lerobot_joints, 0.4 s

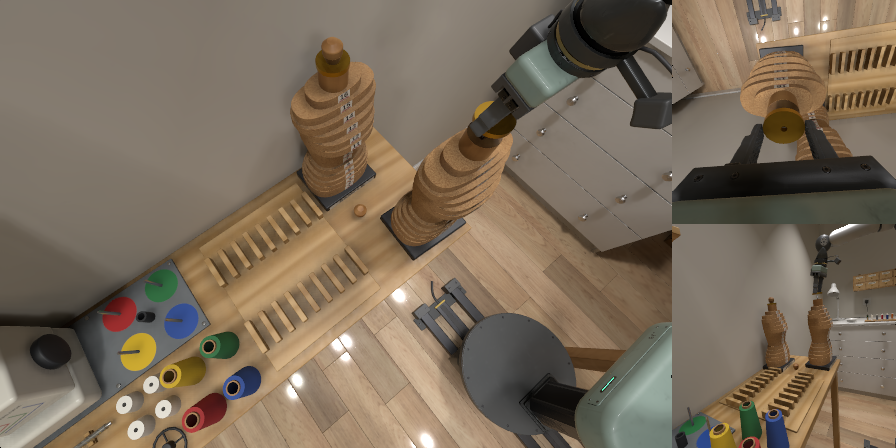R joints 6 21 25 82 -14 68 24, 596 114 414, 21 -1 -98, 5 100 0, 55. Torso joints 542. Base. Camera 505 450 756, 28 -19 -94, -61 -79 -2
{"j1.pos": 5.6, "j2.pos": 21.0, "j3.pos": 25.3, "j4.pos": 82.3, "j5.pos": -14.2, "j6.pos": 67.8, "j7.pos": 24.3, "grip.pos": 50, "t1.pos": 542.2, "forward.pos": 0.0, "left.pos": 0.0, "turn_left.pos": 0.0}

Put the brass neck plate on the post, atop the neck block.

{"j1.pos": 5.9, "j2.pos": 20.7, "j3.pos": 25.3, "j4.pos": 83.3, "j5.pos": -13.9, "j6.pos": 66.7, "j7.pos": 24.3, "grip.pos": 41, "t1.pos": 542.3, "forward.pos": 0.1, "left.pos": 0.0, "turn_left.pos": 0.0}
